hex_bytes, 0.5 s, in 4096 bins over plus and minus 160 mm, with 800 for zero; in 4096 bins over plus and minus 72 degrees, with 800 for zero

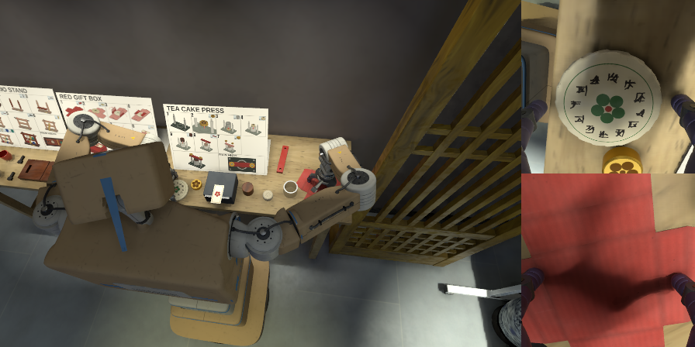R 195 1133 533, 0 100 0, -71 0 70, 120, tips 0 -68 146, 0 68 146. L -424 1129 551, 0 100 -1, -14 1 99, 118, tips 0 68 146, 0 -66 147. Base. Camera 1148, -5 88 48, 100 5 0

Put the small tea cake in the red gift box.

8DB86380A8017F79531B280080D80A8007E9801800800800800800800113800800800800800800800800800
